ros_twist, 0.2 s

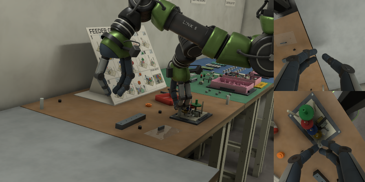R 379 55 49, -7 -9 -99, -83 56 0, 1, tips 0 -9 146, 12 13 147, -12 5 145. L 431 382 149, -1 0 -100, 40 92 0, 13, tips 0 16 145, 12 -14 147, -12 -14 146. Base. Camera -87 1169 391, 48 -84 -25, -86 -51 9

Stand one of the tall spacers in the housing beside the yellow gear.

right_twist: {linear: {x: 0.000, y: 0.000, z: 0.000}, angular: {x: 0.00, y: 0.00, z: 0.00}}
right_gripper: {position: 0.006}
right_thumb: {thumb_x: 0.000, thumb_y: -0.014, thumb_z: 0.001}
right_index: {index_x: 0.000, index_y: 0.022, index_z: 0.001}
right_middle: {middle_x: 0.000, middle_y: 0.015, middle_z: 0.000}
left_twist: {linear: {x: 0.000, y: 0.000, z: 0.000}, angular: {x: 0.00, y: 0.00, z: 0.00}}
left_gripper: {position: 0.013}
left_thumb: {thumb_x: 0.000, thumb_y: 0.000, thumb_z: 0.000}
left_index: {index_x: 0.000, index_y: 0.000, index_z: 0.000}
left_middle: {middle_x: 0.000, middle_y: 0.000, middle_z: 0.000}
cmd_vel: {linear: {x: 0.000, y: 0.000}, angular: {z: 0.00}}
